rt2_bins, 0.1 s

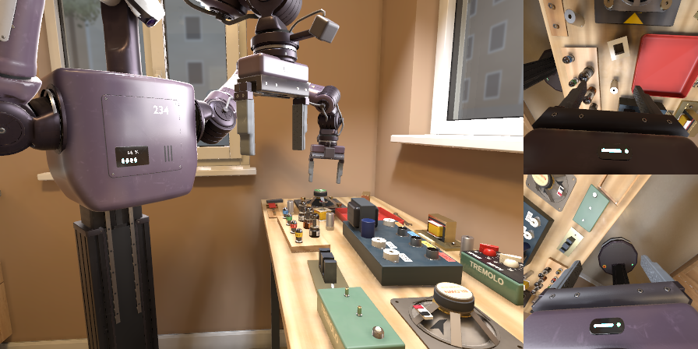R 440 58 316, 0 0 -100, 0 -100 0, 110. L 207 603 163, -4 -7 -100, 73 68 -8, 87. Base. Camera 721 -279 338, -67 73 -15, 74 68 -2

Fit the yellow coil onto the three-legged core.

0 128 128 128 128 128 128 0 121 139 113 129 128 144 53 128 128 128
